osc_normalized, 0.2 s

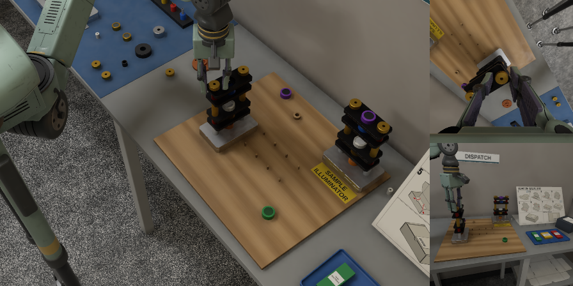R 575 -178 1021, 0 0 -100, -76 65 0, 34. Base. Camera 35 -824 1909, 38 46 -80, 76 -65 -1

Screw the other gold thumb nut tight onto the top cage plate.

[0.000, -0.001, 0.002, -0.003, 0.000, 0.659, 0.43, 0.000, 0.000, 0.000]
